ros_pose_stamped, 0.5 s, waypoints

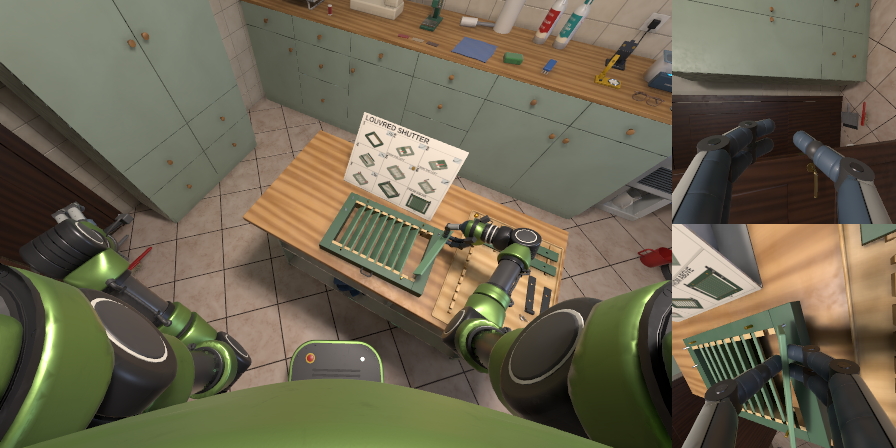R 522 -393 102, 29 37 -88, -57 -68 -47, 0, tips 0 -8 144, 12 9 146, -12 9 147. L 391 589 423, 64 72 -26, -20 -17 -96, 20, tips 0 19 146, 12 -18 147, -12 -18 147. Base. Camera 99 1 931, 49 1 -87, 2 -100 0
right_pose: {position: {x: 0.5221, y: -0.3930, z: 0.1020}, orientation: {x: -0.913, y: 0.329, z: -0.076, w: 0.228}}
right_gripper: {position: 0.0002}
right_thumb: {thumb_x: 0.0000, thumb_y: -0.0082, thumb_z: 0.1441}
right_index: {index_x: 0.0115, index_y: 0.0092, index_z: 0.1460}
right_middle: {middle_x: -0.0115, middle_y: 0.0091, middle_z: 0.1465}
left_pose: {position: {x: 0.3912, y: 0.5890, z: 0.4225}, orientation: {x: -0.736, y: 0.298, z: -0.204, w: 0.573}}
left_gripper: {position: 0.0201}
left_thumb: {thumb_x: 0.0000, thumb_y: 0.0189, thumb_z: 0.1456}
left_index: {index_x: 0.0115, index_y: -0.0183, index_z: 0.1471}
left_middle: {middle_x: -0.0115, middle_y: -0.0183, middle_z: 0.1471}
base: {forward: 0.0000, left: 0.0000, turn_left: 0.000}

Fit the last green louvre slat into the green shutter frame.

right_pose: {position: {x: 0.5321, y: -0.3534, z: 0.0797}, orientation: {x: -0.932, y: 0.227, z: -0.062, w: 0.276}}
right_gripper: {position: 0.0000}
right_thumb: {thumb_x: 0.0000, thumb_y: 0.0188, thumb_z: 0.1281}
right_index: {index_x: 0.0115, index_y: -0.0148, index_z: 0.1330}
right_middle: {middle_x: -0.0115, middle_y: -0.0169, middle_z: 0.1325}
left_gripper: {position: 0.0200}
left_thumb: {thumb_x: 0.0000, thumb_y: 0.0188, thumb_z: 0.1457}
left_index: {index_x: 0.0115, index_y: -0.0182, index_z: 0.1471}
left_middle: {middle_x: -0.0115, middle_y: -0.0182, middle_z: 0.1471}
